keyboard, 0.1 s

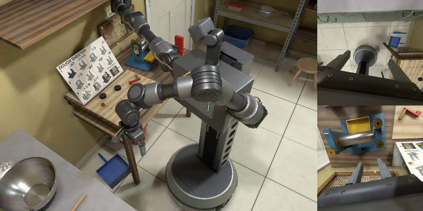R -262 953 1660, 3 100 -1, -39 0 -92, 42. L -147 884 601, 0 100 0, -66 0 76, 110. Base. Camera 1213, -4 73 68, 100 5 0

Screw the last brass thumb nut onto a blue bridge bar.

R> a13 r5 s18 q7 l1
